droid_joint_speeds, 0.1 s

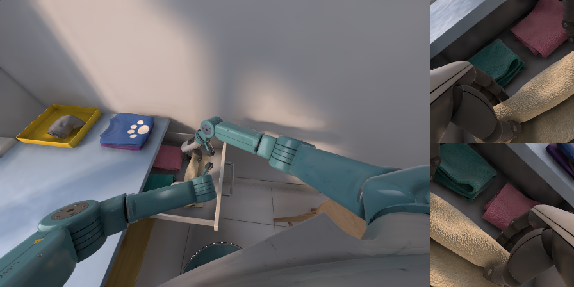R joints 56 14 -58 58 64 -54 -35, 555 -54 617, -11 -4 -99, 45 89 -9, 31, tips 15 22 125, 21 68 125, 4 68 125. L joints 59 2 -98 85 26 -105 156, 415 13 617, 10 -14 -98, -45 -89 9, 29, tips 16 -23 125, 21 -67 126, 4 -67 125. Torso joints 204. Base. Head -20 54. Camera 181 -25 1247, 55 -20 -81, -34 -94 0

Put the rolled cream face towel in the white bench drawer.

[0.00, 0.00, 0.00, 0.00, 0.00, 0.00, 0.00, 0.77, 0.000, 0.013, 0.000, 0.000, -0.013, 0.000, 0.000, -0.015, 0.000, 0.00, 0.00, 0.00, 0.00, 0.00, 0.00, 0.00, 0.79, 0.000, -0.016, 0.000, 0.000, 0.020, 0.000, 0.000, 0.016, 0.000, 0.000, 0.000, 0.000, 0.00, 0.00, 0.00]
